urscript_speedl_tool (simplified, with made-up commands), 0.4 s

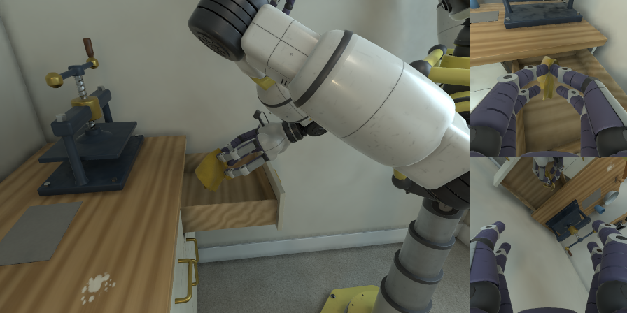R 87 -10 1030, -56 82 -8, -41 -36 -84, 202, tips 29 -117 235, 29 116 235, -29 116 235, -29 -116 235. L -33 467 870, -85 51 13, 15 -1 99, 1, tips 29 14 235, 29 -12 236, -29 -34 235, -29 34 235. Camera 1350, -1 46 89, 100 1 0

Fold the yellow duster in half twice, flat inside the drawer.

right: speedl(in_tool([0.000, 0.000, 0.000, 0.00, 0.00, 0.00]), a=5)
right: rq_move(0)
right: set_thumb([0.000, 0.000, 0.000])
right: set_index([0.000, 0.000, 0.000])
right: set_middle([0.000, 0.000, 0.000])
right: set_ring([0.000, 0.000, 0.000])
left: speedl(in_tool([0.005, 0.002, 0.000, -0.09, 0.22, 0.04]), a=5)
left: rq_move(255)
left: set_thumb([0.000, 0.000, 0.000])
left: set_index([0.000, 0.000, 0.000])
left: set_middle([0.000, 0.000, 0.000])
left: set_ring([0.000, 0.000, 0.000])
